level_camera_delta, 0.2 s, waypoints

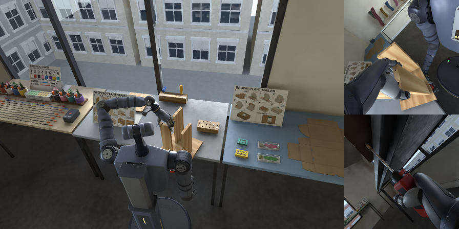R -170 1588 1110, -100 -8 3, 5 -27 96, 0, tips 23 33 125, 21 47 113, 5 33 95, -8 32 95, -26 43 104. L -138 1138 1122, 0 100 0, -89 0 46, 66, tips 12 -5 125, 22 -102 125, 4 -71 123, -13 -90 121, -28 -92 108. Base. Camera 2225, -5 67 74, 100 8 0

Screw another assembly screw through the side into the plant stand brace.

R501500500500498499500t497520495i499486492m501493483r502493490l510492494 L499516500499502501485t506444487i498535503m500500500r500500500l500500500 B500500500
